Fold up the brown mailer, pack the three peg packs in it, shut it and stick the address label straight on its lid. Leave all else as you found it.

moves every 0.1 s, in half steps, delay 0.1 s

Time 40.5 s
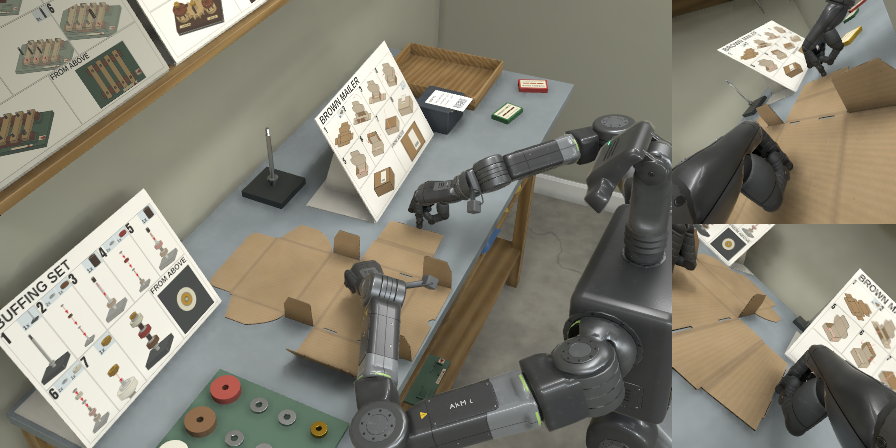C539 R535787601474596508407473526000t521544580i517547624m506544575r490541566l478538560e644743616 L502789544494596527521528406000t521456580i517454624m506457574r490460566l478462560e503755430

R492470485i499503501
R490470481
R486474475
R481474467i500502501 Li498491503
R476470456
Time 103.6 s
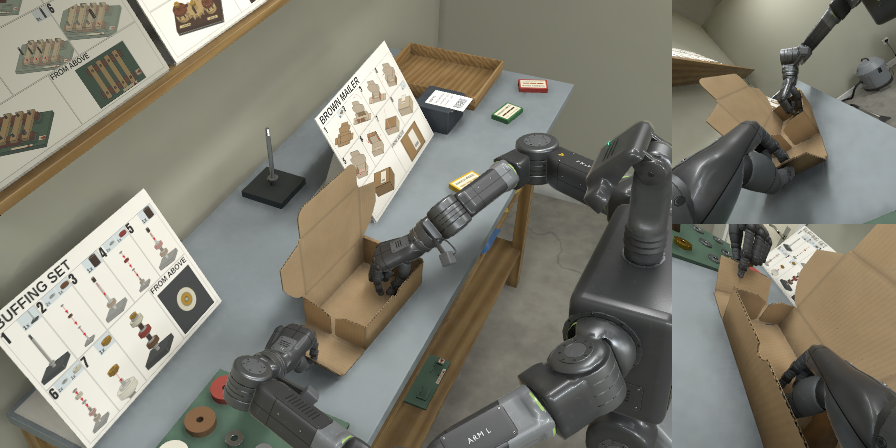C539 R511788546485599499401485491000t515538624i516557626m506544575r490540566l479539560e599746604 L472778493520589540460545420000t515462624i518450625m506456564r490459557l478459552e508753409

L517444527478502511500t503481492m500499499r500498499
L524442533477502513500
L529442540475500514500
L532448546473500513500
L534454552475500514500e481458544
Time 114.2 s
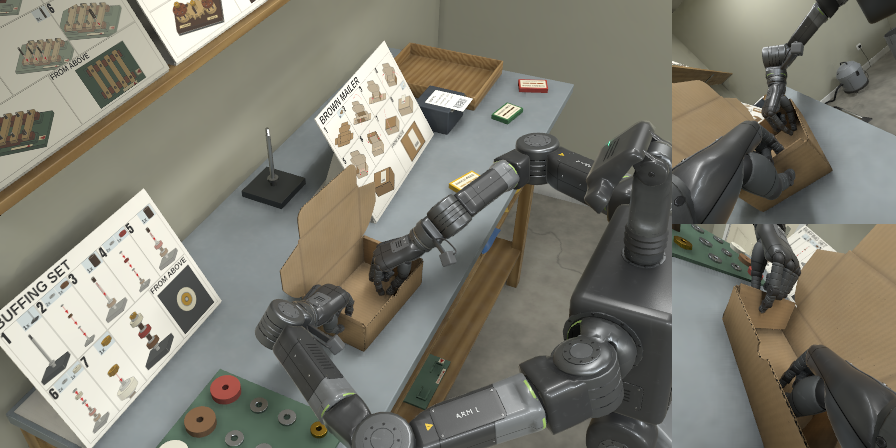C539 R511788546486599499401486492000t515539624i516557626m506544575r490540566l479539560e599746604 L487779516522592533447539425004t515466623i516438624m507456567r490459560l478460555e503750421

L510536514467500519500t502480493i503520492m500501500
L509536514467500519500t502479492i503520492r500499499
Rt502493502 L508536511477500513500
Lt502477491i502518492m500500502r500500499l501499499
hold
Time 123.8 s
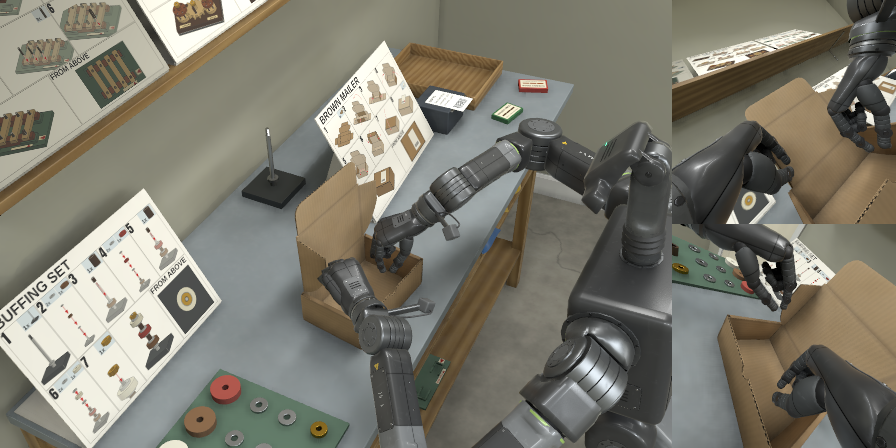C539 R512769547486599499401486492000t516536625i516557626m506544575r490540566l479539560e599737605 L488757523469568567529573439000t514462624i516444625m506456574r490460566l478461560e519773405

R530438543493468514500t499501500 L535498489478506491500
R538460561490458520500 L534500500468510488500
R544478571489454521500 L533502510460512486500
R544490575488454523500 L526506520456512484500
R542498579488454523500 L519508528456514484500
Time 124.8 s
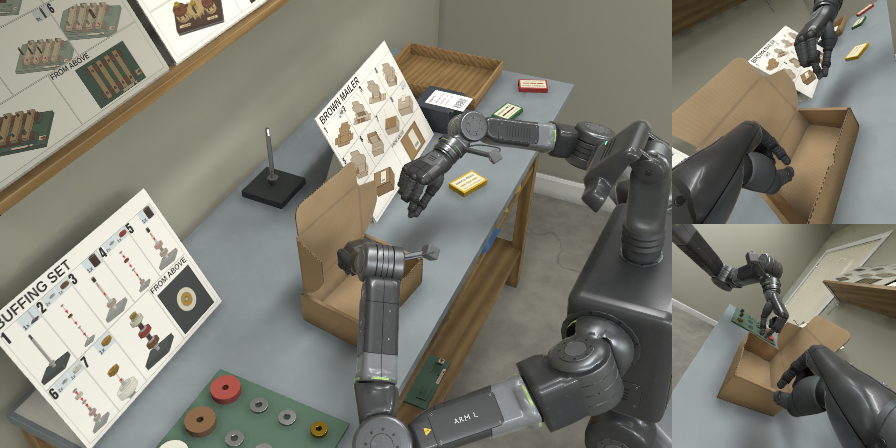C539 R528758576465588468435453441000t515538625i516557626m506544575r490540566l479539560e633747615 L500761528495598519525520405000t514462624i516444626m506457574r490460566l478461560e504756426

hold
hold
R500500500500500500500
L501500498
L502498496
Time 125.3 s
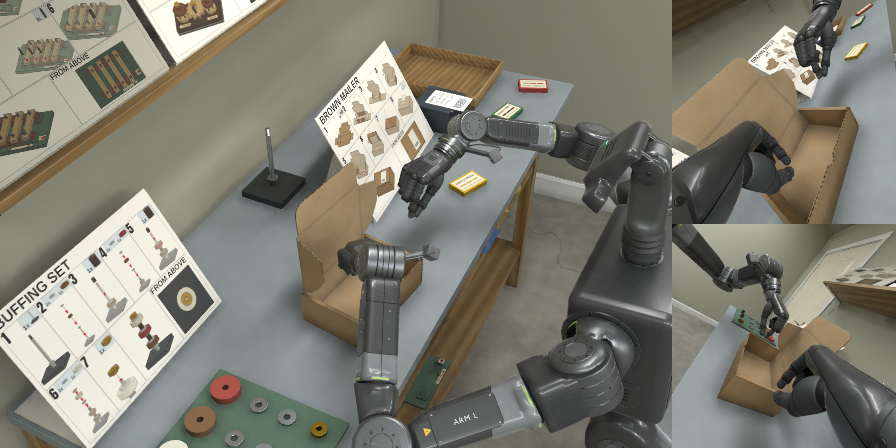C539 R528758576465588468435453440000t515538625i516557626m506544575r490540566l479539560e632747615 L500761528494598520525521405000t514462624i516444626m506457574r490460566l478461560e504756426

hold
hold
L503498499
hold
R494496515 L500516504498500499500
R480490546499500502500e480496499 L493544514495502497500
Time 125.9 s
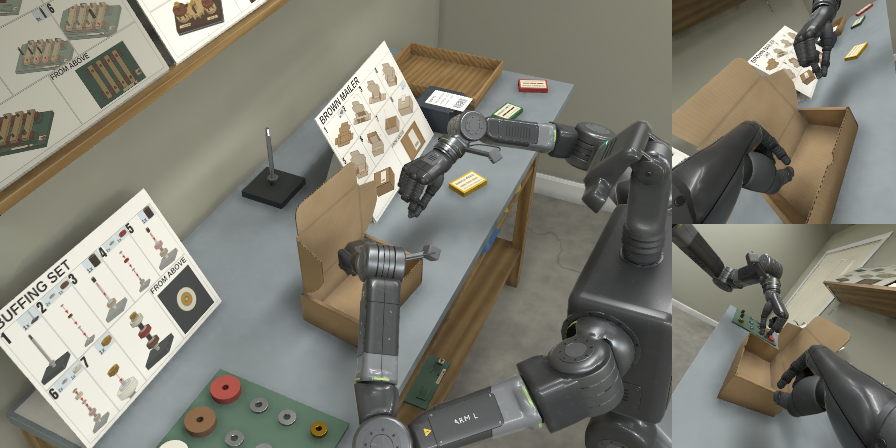C539 R528758576466588468435453440000t515538625i516557626m506544575r490540566l479539560e632747615 L500761527494598520525521405000t514462624i516444626m506457574r490460566l478461560e504756426

R464486569498502504500e466494496 L490570520492504498500
R452488574498502504500e452496493 L493578514492504498500
R446492564498502504500 L499578506494502499500
R438496558 L500582500
R439498527499502502500 L501570498
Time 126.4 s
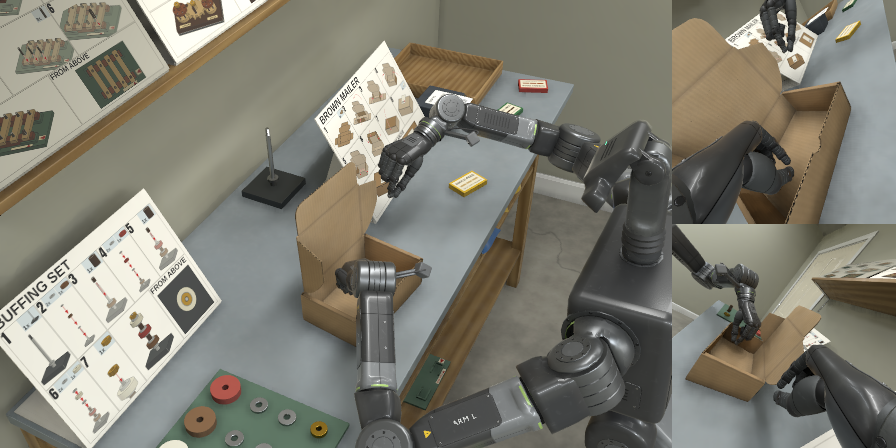C539 R516756593463587466436450442000t515538625i516557626m506544575r490540566l479539560e623746614 L498780531497599514523514404000t514462624i516444626m506457574r490460566l478461560e506762428

R441502483498502504500 L502558496500500500500
R469504455496506507500 L501536498
R513500457491510513500e545524510
R542502468488518514500i500499500 Lt500503502
R545506469492528511500 L501520503t500505502
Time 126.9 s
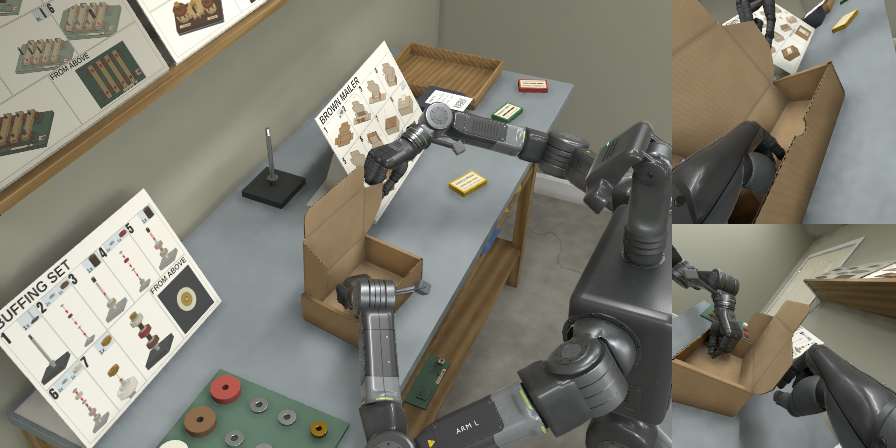C539 R510756588456582464436443448000t515538625i516557626m506544575r490540566l479539560e616749611 L498788530496599514523515404000t515458623i516444626m506457574r490460566l478461560e508767426

R535506467496532507500 Lt500506502
R524506467497530505500
R516504470497530505500i500499499 Lt501506502
R515504472497528505500i500499499 Lt501507503
R510504472498526504500
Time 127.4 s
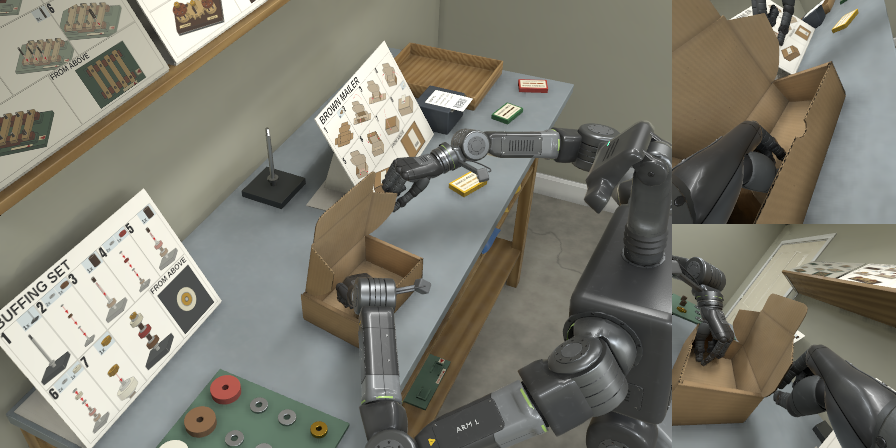C539 R517758581442578476428437470000t515538625i516556626m506544575r490540566l479539560e635748615 L498788531496599514523515404000t515460623i516444626m506457574r490460566l478461560e508767426

R502500474498520504500 Lt500508503
R496498473498518504500
R494498477500518504500 Lt501509502
R493498478500518504500i500499500
R489498474500522504500 Lt501510502
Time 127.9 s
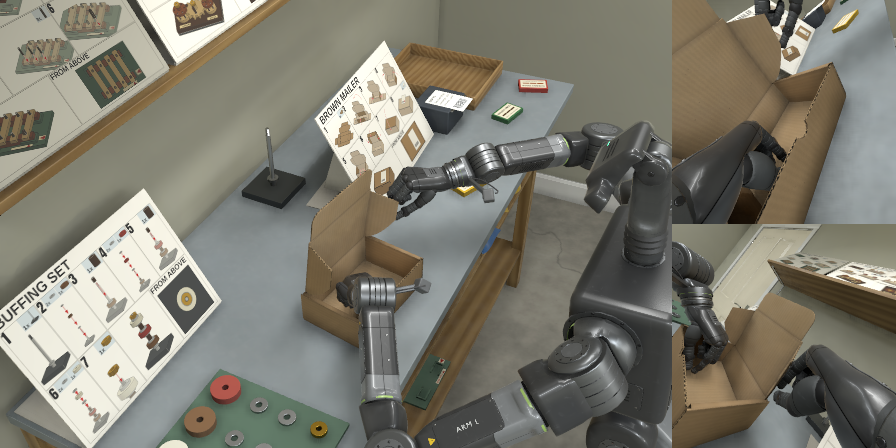C539 R517758575436575486427434484000t515538625i516556625m506544575r490540566l479539560e638747615 L498788531496599514523515404000t515460624i516444626m506457574r490460566l478461560e508767426

R478498459500534509500e446598465 Lt501510502
R468496449500544513500
R455494452499544515500 Lt501511502
R443494461501536516500i499501501
R435496477502528514500i499502501
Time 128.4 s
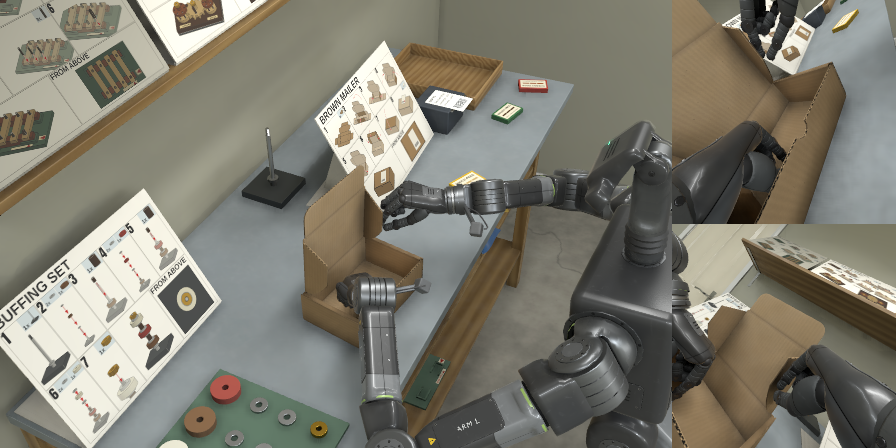C539 R510757565427568506432427506000t515538625i516554625m506544575r490540566l479539560e623770606 L498788531496599514523515404000t515460624i516444626m506457574r490460566l478461560e508767426

R433500490502520513500 Lt501512502
R442502503503510511500i499503500
R457504509503504508500
R479502509i499504501 Lt501513503
R501500503500498500500i499504501e503496506
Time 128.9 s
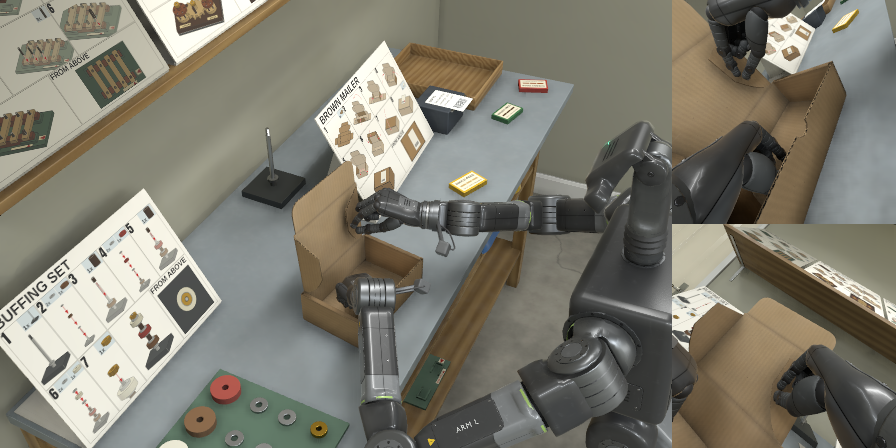C539 R496756564422561516441420512000t515538625i516554625m506544575r490540566l479539560e608779594 L498788531496599514523515404000t515461623i516444626m506457574r490460566l478461560e508767426

R530500495498494495500e522486523
R553498494498490490500 Lt500513504
R561496505498488487500 Lt500514504
R561496509498490487500 L504510497
R563498488 L505476496500496500500
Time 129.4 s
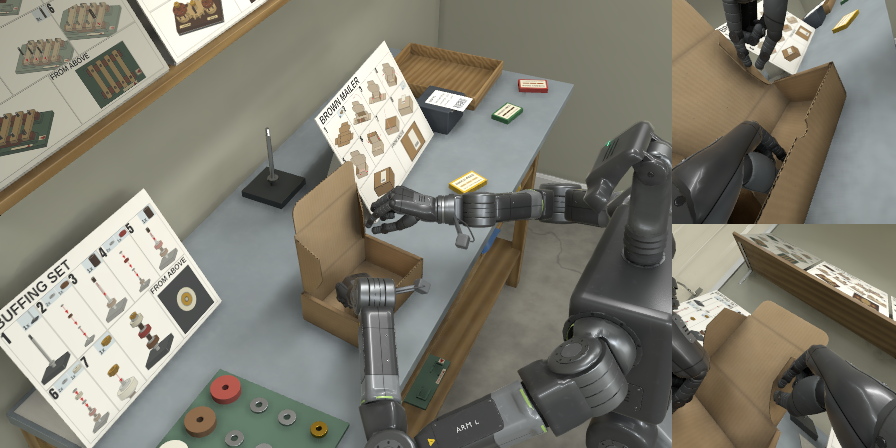C539 R507756563425566510435425509000t515538625i516558626m506544575r490540566l479539560e615775600 L498788531496599514523515404000t515461624i516444626m506457574r490460566l478461560e508767426

R568496461499498493500t500496500i499504500 L505436494504494502500t500515504
R572494452499500488500t500491499i499509499e509490509 L505406494508492502500t500502501
R576490463498500478500t500487500i499512500 L509400491506492501500t500491498e482456509
R579488487494500463500 L512402490504492502500t500489497
R579484508495500450500t500494500i500504500 L515408481504492502500t500492498
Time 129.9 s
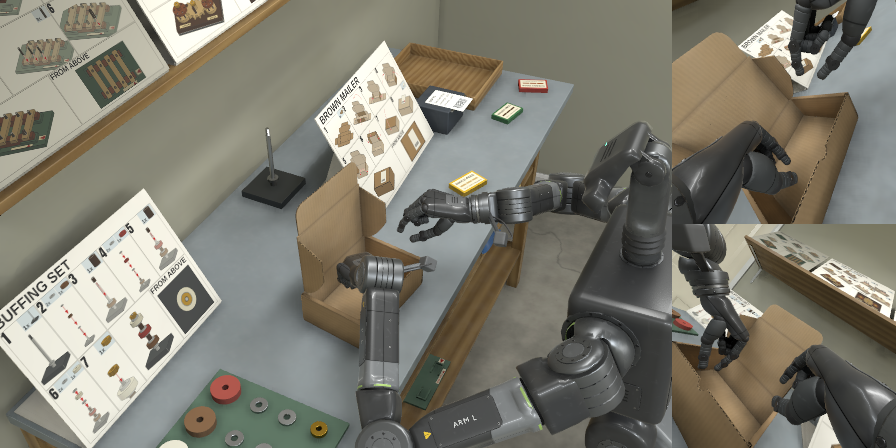C539 R526756555435575507425434509013t515528624i515568626m506544575r490540566l479539560e621772605 L499770530494598518529518406003t515468626i516444626m506457574r490460566l478461560e505761427

R578484523495500445500 L520428457506492501500
R569486523495500450500 L517448432506492501500t500503500i500496500
R541490512498500470500 L504468414505492503500t500509500i499491500
R514494503 L490482407504492502500t500513500i499487500
R502498501499500497500 L482488405504492500500
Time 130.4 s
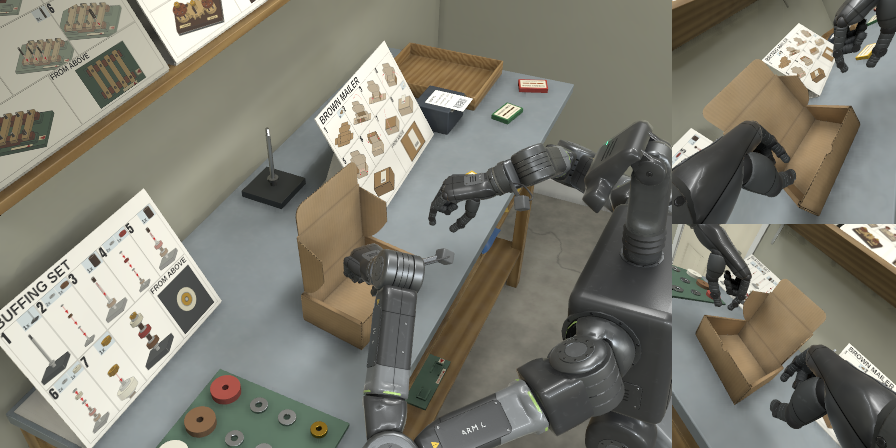C539 R542754560465594505407465511017t515524624i515569625m506544575r490540566l479539560e622756611 L502755515491597522535524409006t515469625i516438626m506456574r490460566l478461560e505753417

R500498500 L482490418504494500500
L491494452
hold
hold
hold
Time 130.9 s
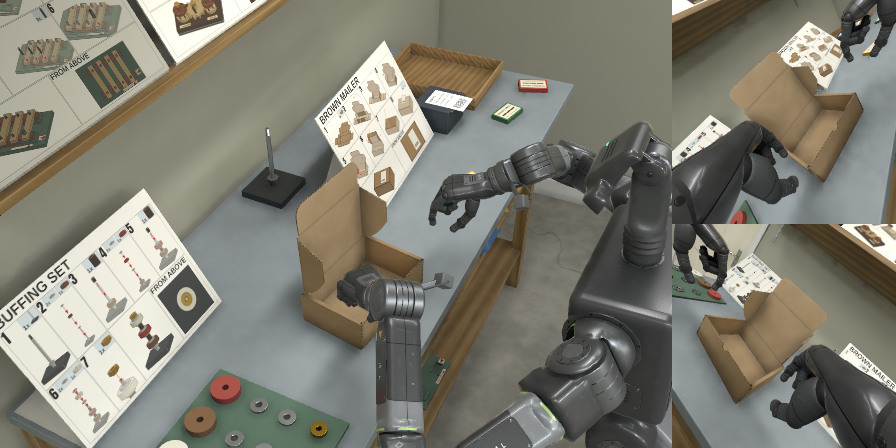C539 R542754560466594504407466511017t515524624i515569625m506544575r490540566l479539560e622756611 L499753501490596524538526411018t515476625i515430626m506456574r490460566l478461560e512750399

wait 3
L503498499
hold
hold
Rt500499500i500501500
Rt500494501i500508501m500500506r500500502
Rt500482502i501518502m499505524r500500518l501498508
Rt500472501i501529500m497529544r499514543l500504531
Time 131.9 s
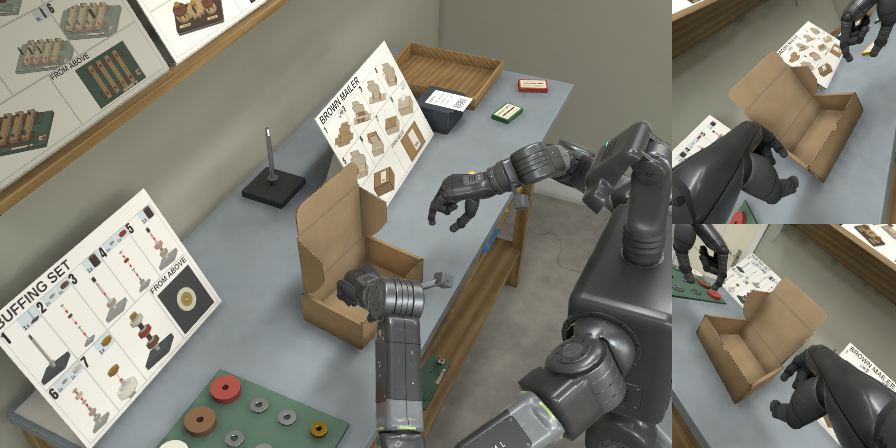C539 R542754560466594504407466511020t515523624i515572626m506544576r490540567l479539560e621756611 L499753501490597524538526411018t515476625i515430626m506456574r490460566l478461560e512750399

Rt501471498i505524499m495551541r496546552l496531547
Ri505517497m498547524r496560534l493562534
Rm502529506r499550511l493559510
Rt500497499m502518500r501524500l496533494
Rr501511498l499512494
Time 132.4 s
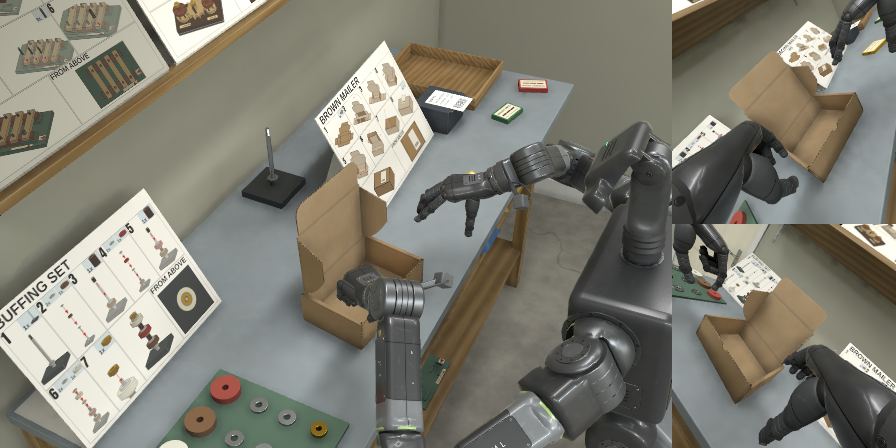C539 R542754560466594504407466511095t516489623i520604625m503596626r486596623l473593608e622756611 L499754501490597524538526411018t515476625i515430626m506456574r490460566l478461560e512750399

hold
L499498497498498499500
L490496488493488496500
L481494481489480494500
L478494477486476493500
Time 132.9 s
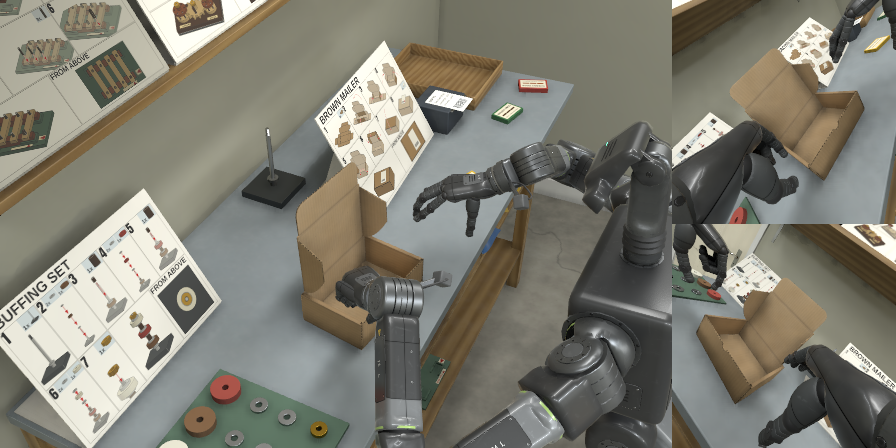C539 R542754560466594504407466511096t515488623i521605625m504607626r487607621l472603603e622756611 L498753500490597521542523412018t515476625i515430626m506456574r490460566l478461560e512750399

L479496480486478493500
L489496487
L496496495
hold
hold
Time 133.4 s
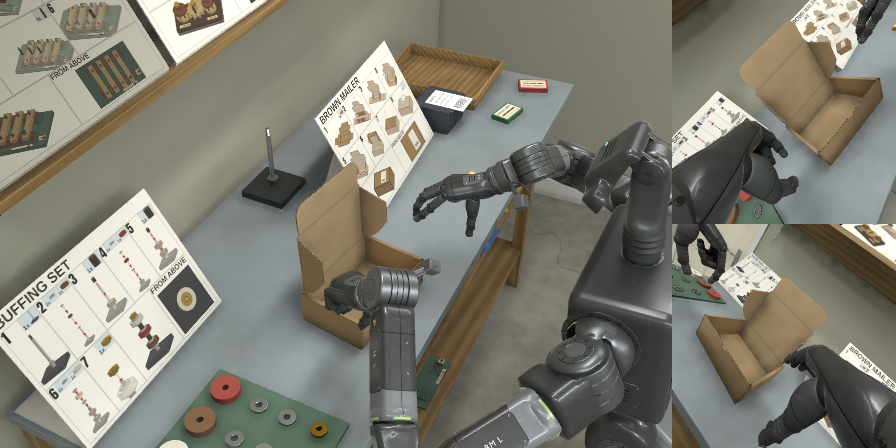C539 R542754560466594504407466511096t515488623i521605625m504607626r487607621l472603603e622756611 L493753496492599512554514417018t515476625i515430626m506456574r490460566l478461560e510748401

hold
L504498500500498500500
hold
L504498502
hold
hold
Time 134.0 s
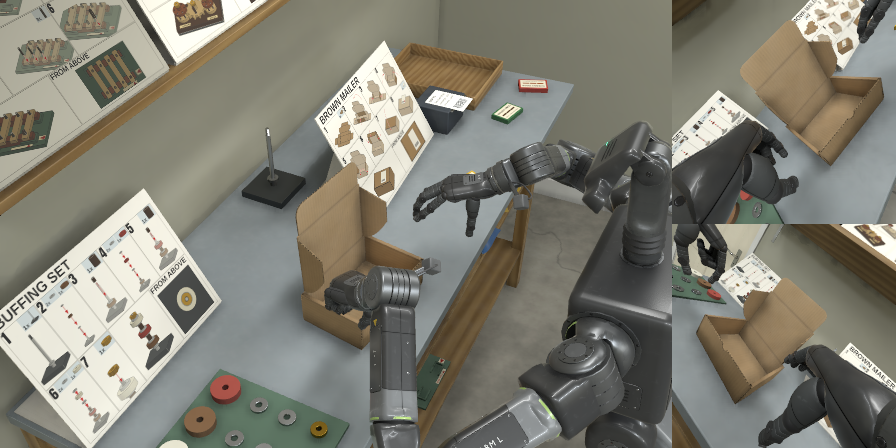C539 R542754560466594504407466511096t515488623i521605625m504607626r487607621l472603603e622756611 L493753496492599512555514418018t515476625i515430626m506456574r490460566l478461560e510748402

hold
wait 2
R517502541497512496500t500509502i500494501m500494500r500494500l500495503
R533506585494524490500i500488501m500489500r500488500l500491504
R539508606493530487500t500508501m500489500r500487500l500495502
R540510604495528488500t500504500i501494499m500496500r500494500l500497501
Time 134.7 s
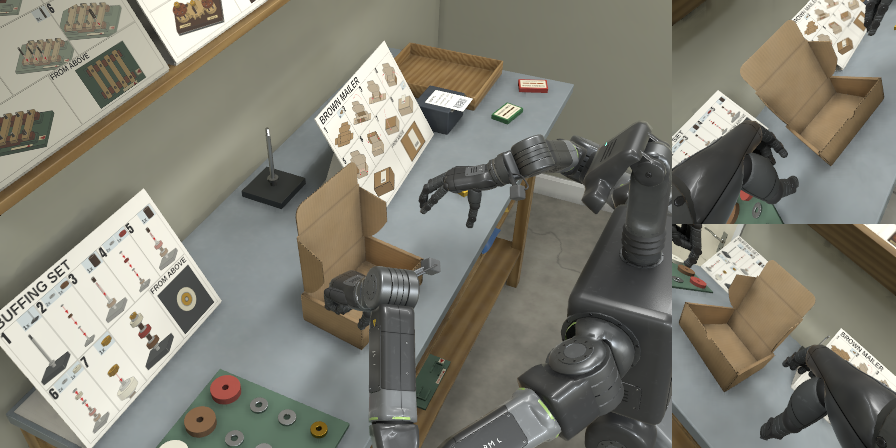C539 R546755571471596505407470522085t515496625i520594627m504598626r487598621l473594607e629755613 L493753496492599512555514418018t515476625i515430626m506456574r490460566l478461560e510748402

R538510604495528488500t500503500i501500499m500496500r500497500
R539508602493530487500t500503500i500500499m500496500
R537508603493530487500i500499500m500499500
R537510603495530488500t500514501i500492501m500497500e559474499
R537512603495530488500t499500500i500499500m500500499
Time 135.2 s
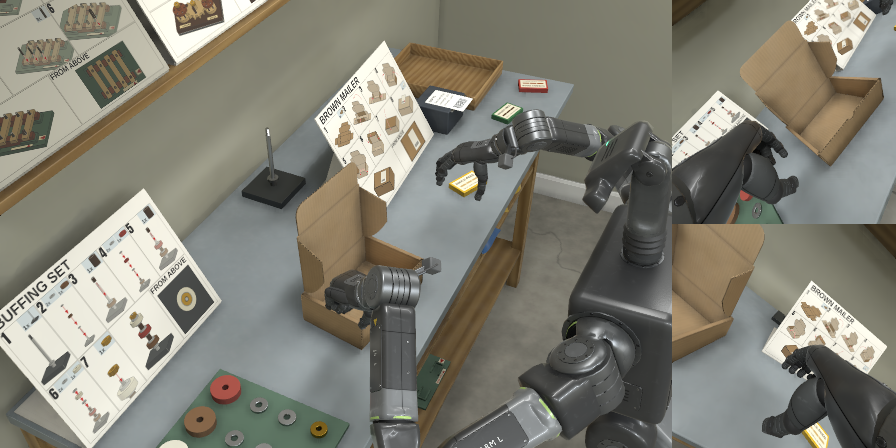C539 R556758598483598505414483548076t515501625i521591625m504593626r487593621l473590609e648750615 L493753496492599512555514418018t515476625i515430626m506456574r490460566l478461560e510748402

R537510603495530488500t500507500i500496500m500497500
R536512604495530488500t500495499i500504499m500501500
R536514604495530488500m500500501
R534520603495530488500i500504500m500501500
R532526598495528488500
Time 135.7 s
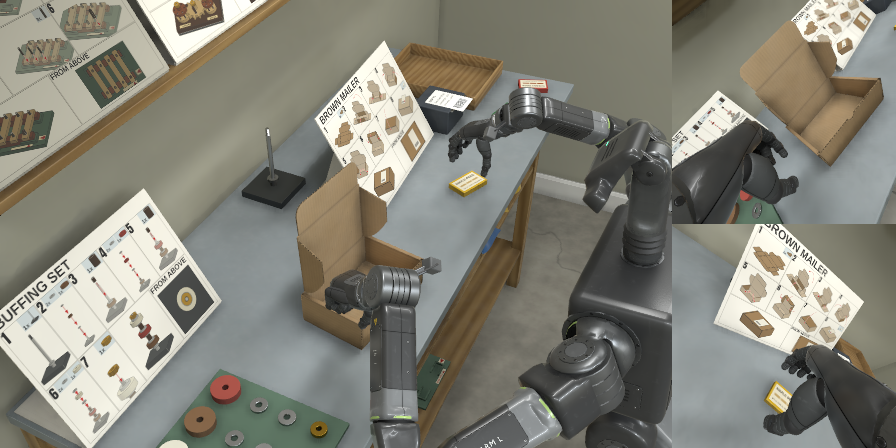C539 R566762626495600502429495570073t515503625i521591625m504592626r487593621l473590609e658746614 L493753496492599512555514418018t515476625i515430626m506456574r490460566l478461560e510748402

R520536578497518492500
R508542554499510497500
R498542530
R494534512
R495520502
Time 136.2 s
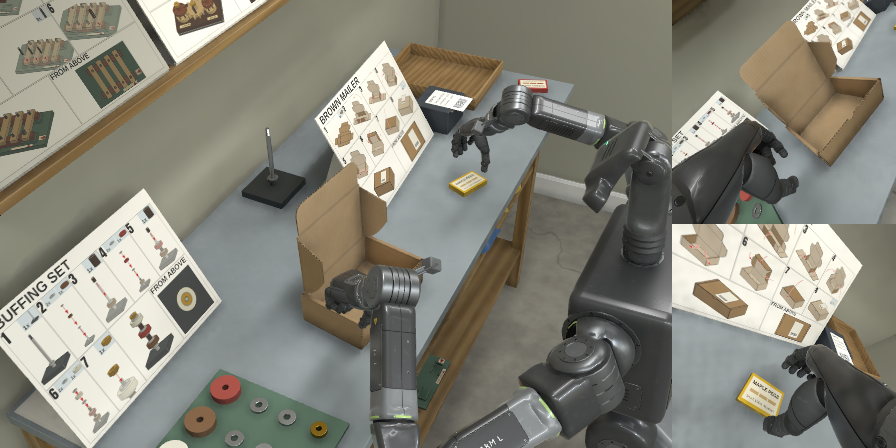C539 R569772642500600500438500578074t515502625i521592626m504592625r487593621l473590609e660747613 L494753496492599512555514418018t515476625i515430626m506456574r490460566l478461560e510748402

hold
hold
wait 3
R499496497
hold
hold
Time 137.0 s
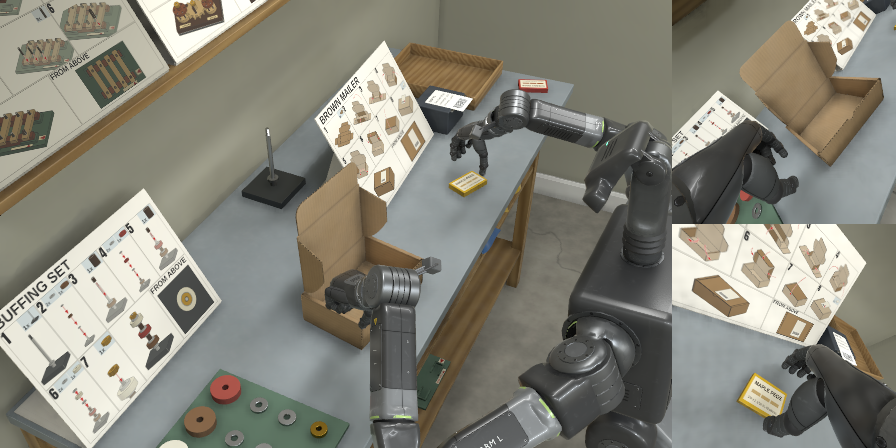C539 R568774642499600500438499578074t515502625i521592626m504592625r487593621l473590609e659748613 L493753496492599512555514418018t515476625i515430626m506456574r490460566l478461560e510748402

hold
R501516494
R502536492
R503548495501502498500
R501546498
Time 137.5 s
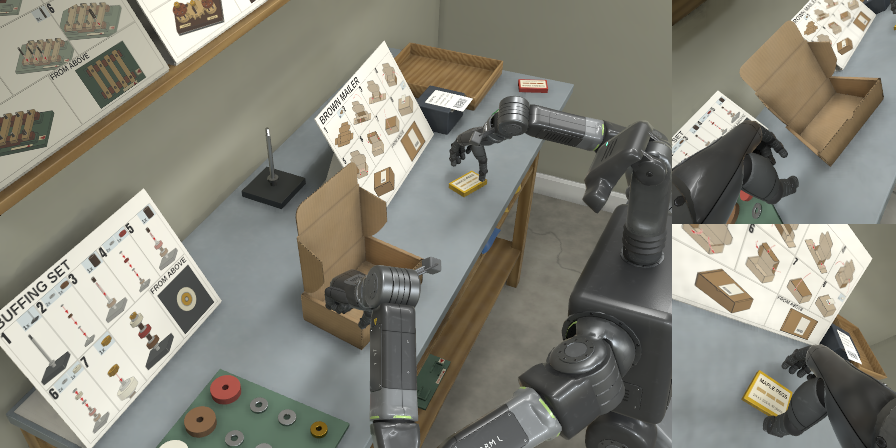C539 R568779641500600500438499578074t515502625i521592626m504592625r487593621l473590609e660749613 L493753496492599512555514418018t515476625i515430626m506456574r490460566l478461560e510748402

R499538497
R501530498t500502500i500498500m500497500r500497500l499498500
R501520498t500508500i500492500m500492500r500491500l499492500
R503512499t500511500i500489500m500488500r500487500l499490500
Rt500511500i500489500m500488500r500488500l500492499
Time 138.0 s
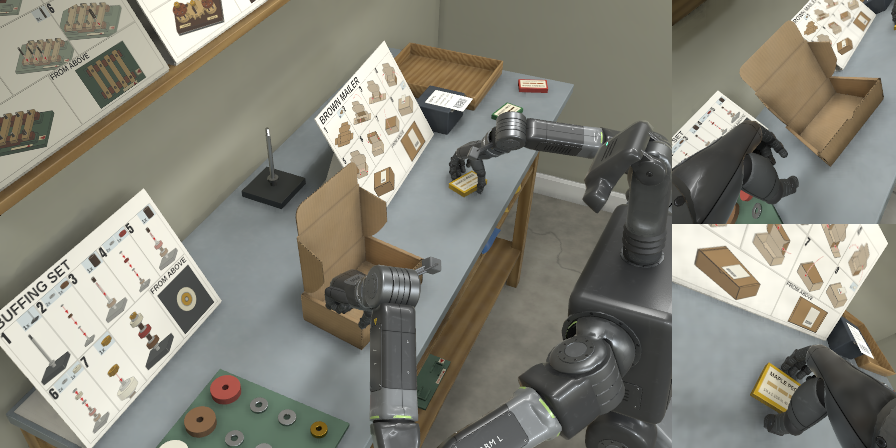C539 R568788641500600501439500579064t515507625i521587626m504587625r487587621l473583610e661751612 L493753496492599512555514418018t515476625i515430626m506456574r490460566l478461560e510748402

Rt500510500i500488500m500488500r500488500l500491499
Rt500501500i500492500m500493500r500493500l500498500
Rt500506499i500499499m500501499r501500500
Rt500515498i500498499m500501499r501499500
Rt500521497i500496499m500500499
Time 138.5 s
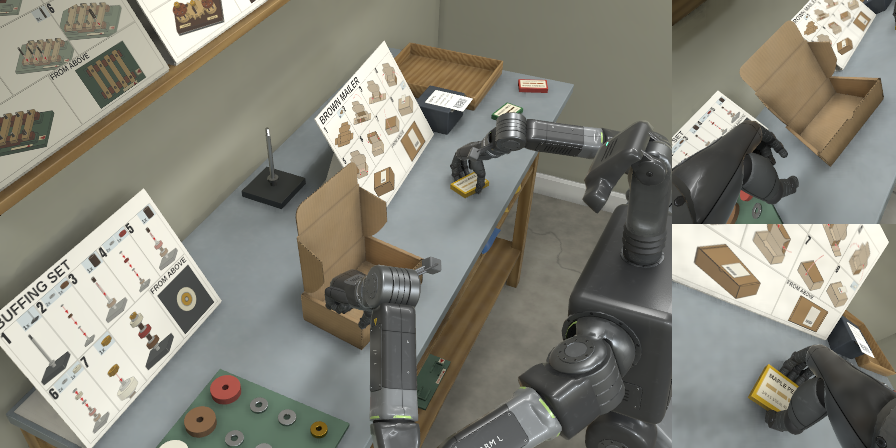C539 R568788642500600501439500579052t516511624i521578625m504578625r487577622l473576609e662751612 L493753496492599512555514418018t515476625i515430626m506456574r490460566l478461560e510748402

Rt500517498i500493499m500497499r500498500
R501494498t500518498i499489499m500493499l500497500
R501480498
R501464498r500497499l500498500
R501454498t499518497i500490499
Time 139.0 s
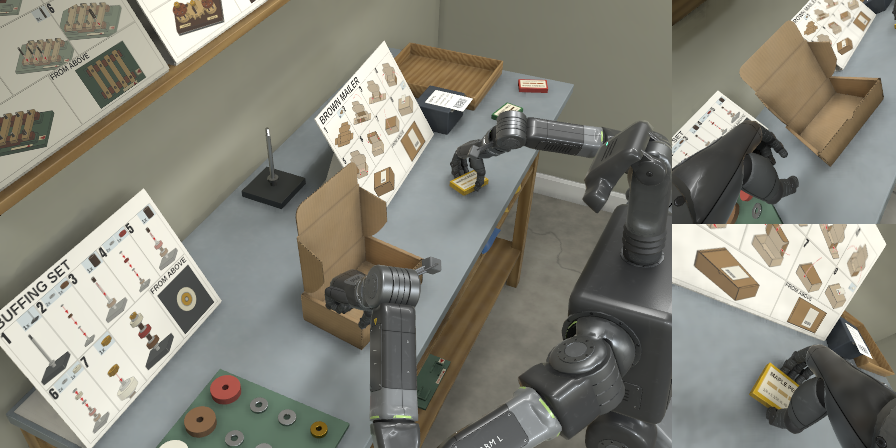C539 R568786642500600501439499579049t516514625i521579625m504578625r487578622l472574609e662750612 L493753496492599512555514418018t515476625i515430626m506456574r490460566l478461560e510748402

R499454497
R499470497
hold
hold
hold
R506456489500494500500e505480503
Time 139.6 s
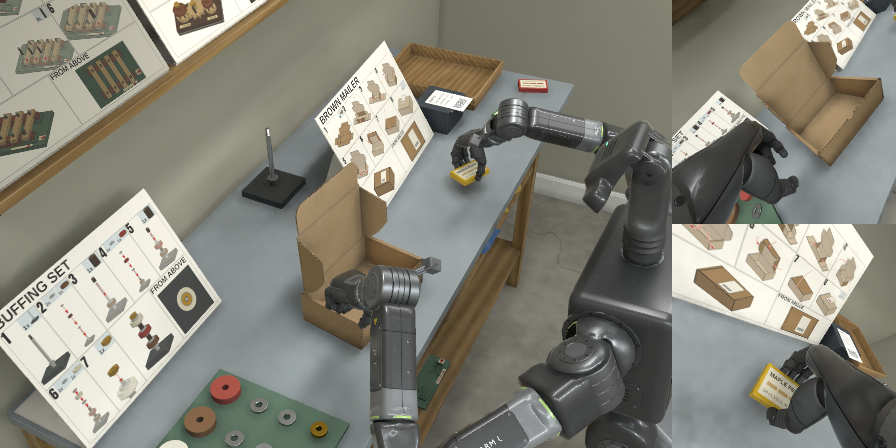C539 R568779641500600501438500579049t515514624i521578625m504578625r487578621l472574609e660749613 L493753496492599512555514418018t515476625i515430626m506456574r490460566l478461560e510748402

R508418472500488500500
R497414444500488500500
R479442419498488499500
R467464404500486500500
R462476399500486500500
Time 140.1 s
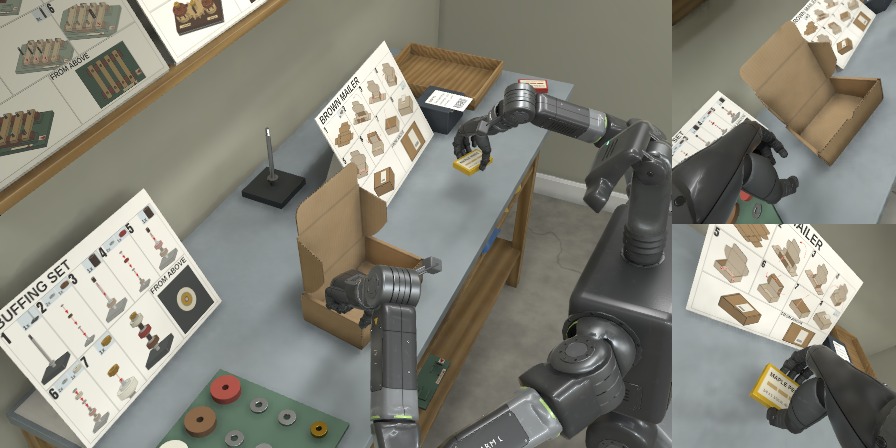C539 R567764631500600500432500573049t515514624i521578625m504578625r487578621l472574609e657746614 L494753496492599512555514418018t515476625i515430626m506456574r490460566l478461560e510748402

R461482398498486499500
R461484401498486499500
R461488398500486500500
R461488398500488500500e420504499
R458490399500490500500e422482498
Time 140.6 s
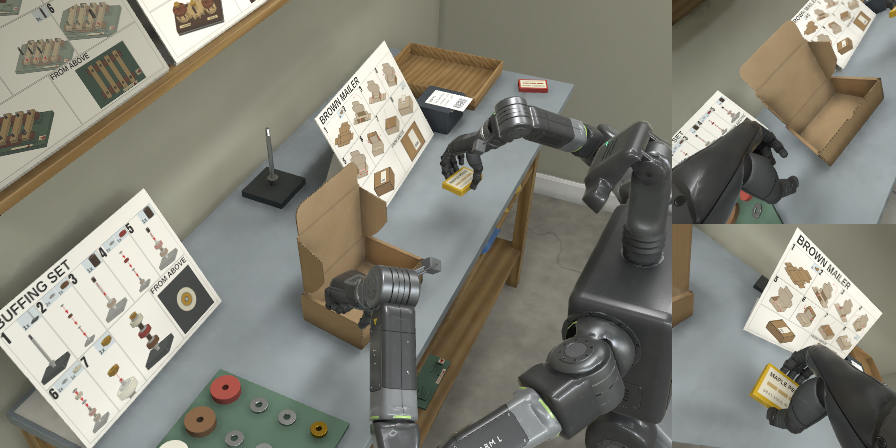C539 R557760604500600501423500564049t515514624i521578625m504578625r487578621l472574609e640750615 L493753496492599512555514418018t515476625i515430626m506456574r490460566l478461560e510748402

R456490398499492502500e425462497
R457492401e422448493
R454494402498498499500e414440487
R451494404e414436482
R447492407e412430470
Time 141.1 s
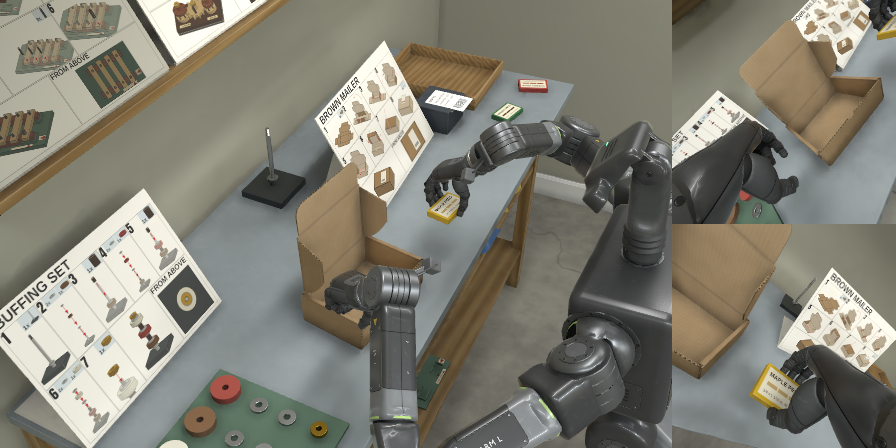C539 R545758578500600500420500560049t515514624i521578625m504578625r487578621l472574609e618740613 L493753496492599512555514418018t515476625i515430626m506456574r490460566l478461560e510748402

R443496410e414434462
R439496414e416438454
R431502421e414452444
R423502431e418476441
R414506439e419494435
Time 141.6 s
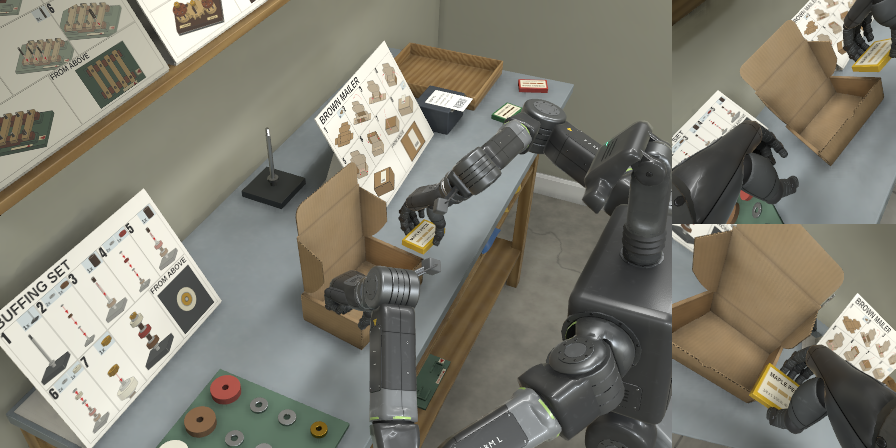C539 R528758555501600500420500560049t515514624i521578625m504578625r487578621l472574609e595723603 L493753496492599512555514418018t515476625i515430626m506456574r490460566l478461560e510748402

R408510447e426502434
R405512453e435502434
R413510459
R447504477
R481502493
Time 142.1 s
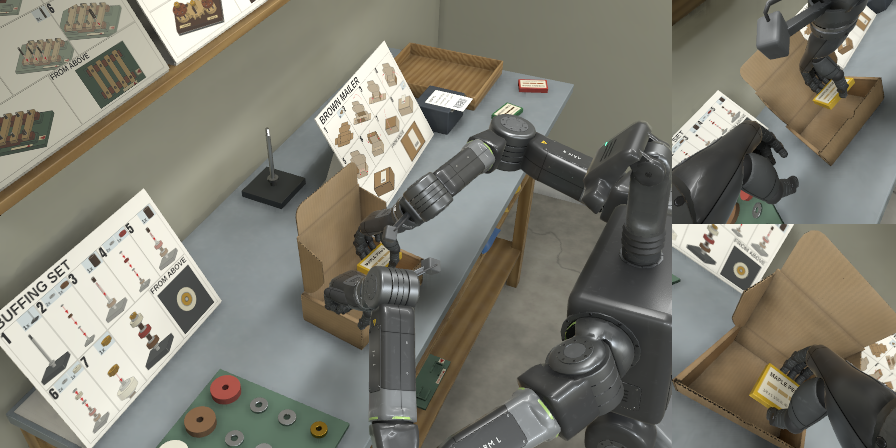C539 R504761541501600500420501560049t515514624i521578625m504578625r487578621l472574609e577722585 L493753496492599512555514418018t515476625i515430626m506456574r490460566l478461560e510748402

hold
hold
hold
hold
R504498502
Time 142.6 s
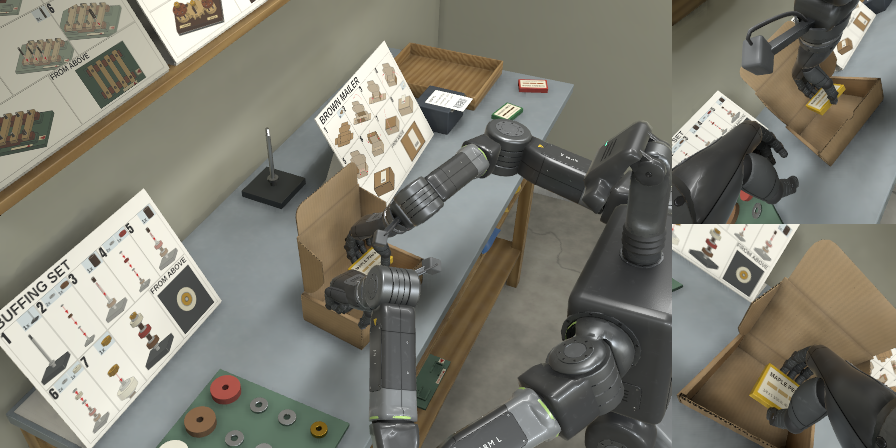C539 R502762540500600500420500559049t515514624i521578625m504578625r487578621l472574609e575723583 L493753496492599512555514418018t515476625i515430626m506456574r490460566l478461560e510748402

hold
hold
R504498502
hold
Rt498518497m501494499r500498500
R497514505
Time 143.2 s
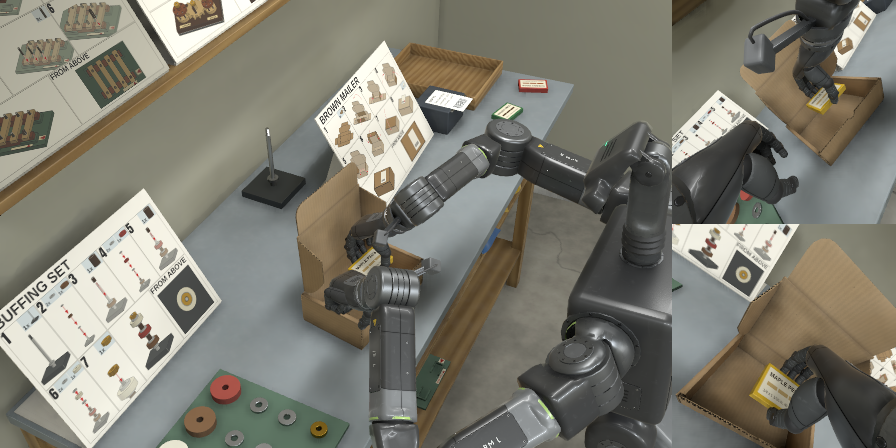C539 R502762540500600500420500559049t515514624i521578625m504578625r487578621l472574609e575723584 L493753496492599512555514418018t515476625i515430626m506456574r490460566l478461560e510748402

R487544511
R484568514
R490578511
R498574504e499536502
R502562501t501518497i500491499e500528500
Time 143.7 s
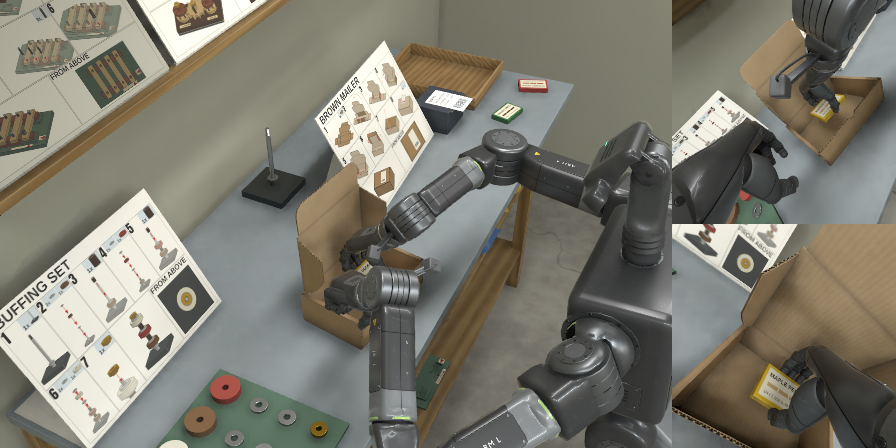C539 R499775542501600500420501559049t514514624i521578625m504578625r487578622l472574609e575731584 L493753496492599512555514418018t515476625i515430626m506456574r490460566l478461560e510748402

R504548500e500524500
R504534500
R504524500t500509499i500495499m500497499r500499500
R502508501t499500500i499500500m500499500r500500501
Rt500499500i500501500m500501500r500501500l500501500
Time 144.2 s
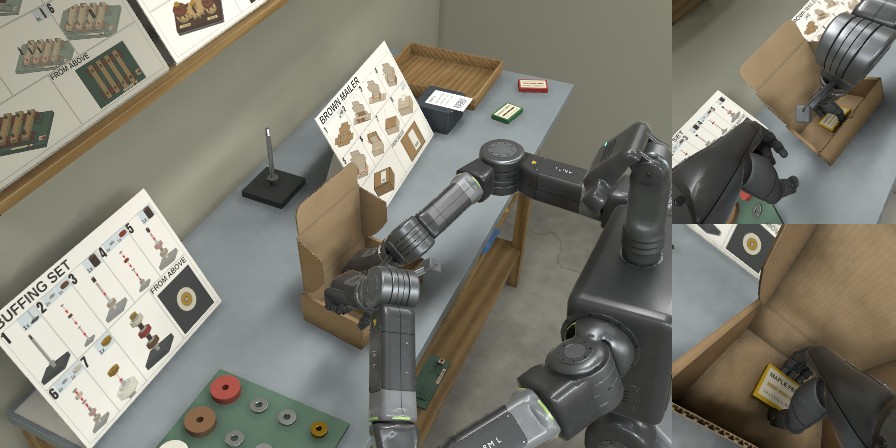C539 R499787542500600500420500559050t514513624i521578625m504578625r487579622l472574609e575736584 L493753496492599512555514418018t515476625i515430626m506456574r490460566l478461560e510748402

Rt500499500i500502500m500502500r500502500l500502500
Rt500499500i500502500m500503500r500503499l500503500
Rt500498500i500503500m500503500r500503500l500504500
Rt500495500i500506500m500506500r500507500l500511500
Rt501496500
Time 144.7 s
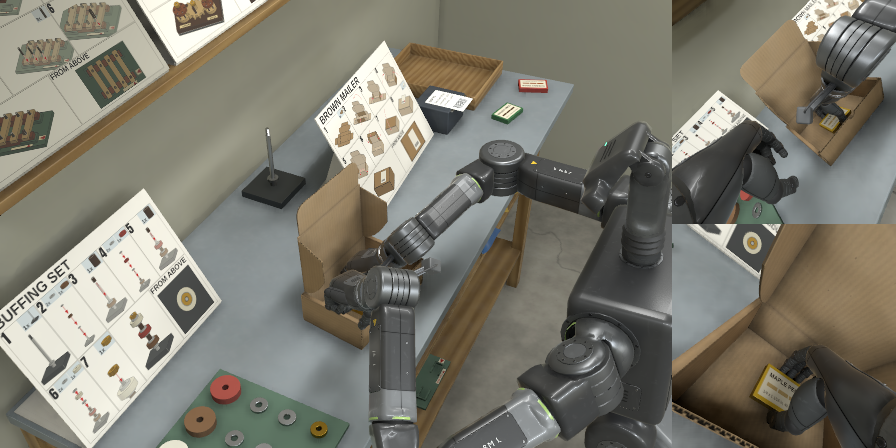C539 R499787542500600500420500559057t514510624i521582625m504582626r487582622l472578609e575737584 L493753496492599512555514418018t515476625i515430626m506456574r490460566l478461560e510748402

Rl501506500
Rr500501500l501502500
Rl500502500
hold
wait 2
R502464501 L477498470500516500500
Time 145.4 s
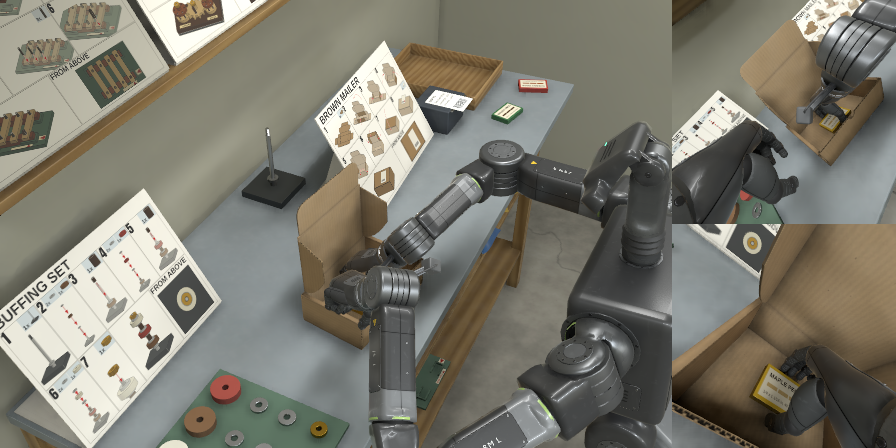C539 R499787542500600500420500559065t515507624i521586625m504587625r487587622l472589609e575737584 L493753496492599512555514418018t515476625i515430626m506456574r490460566l478461560e510748402

R502430501t500498500i500503500m500503500r500502500l500503499 L452498441500530500500
R504410497t500495500i500505500m500505500r500505500l500505498 L439496423500534500500
R507414495e498450495 L445496428499532502500
R515416492 L466496457501520503500
R527422487502500501500t500499500i500501500
